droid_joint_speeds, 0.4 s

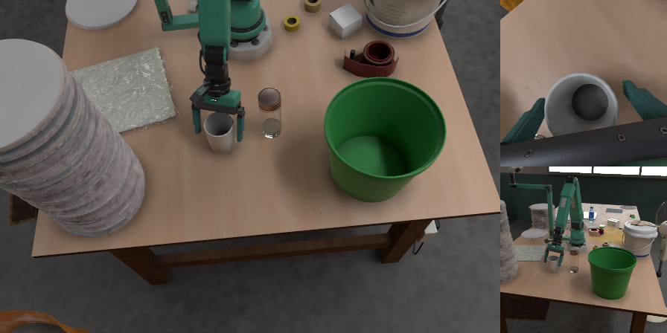R joints 14 12 141 -2 -171, 375 -92 65, 47 -12 -88, -36 -93 -7, 110. Camera 1012 26 1082, -46 -4 -89, 7 99 -8

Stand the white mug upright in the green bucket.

[0.00, 0.00, 0.00, 0.00, 0.00, 0.36]
